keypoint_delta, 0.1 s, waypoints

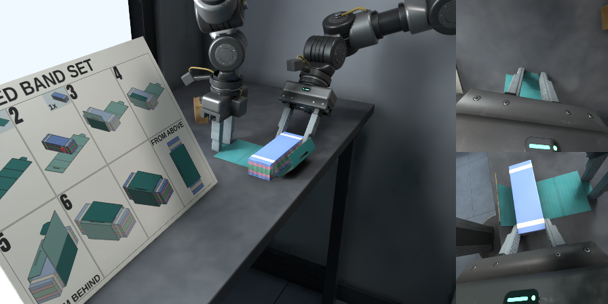R 137 439 924, -37 75 -55, -83 0 56, 49. L -15 454 941, -7 100 5, 54 0 84, 33. Base. Camera 467, 0 45 89, 100 0 0

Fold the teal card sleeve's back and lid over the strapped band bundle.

R500502499489502510512502495 L527503482447488521458488540 B500500500
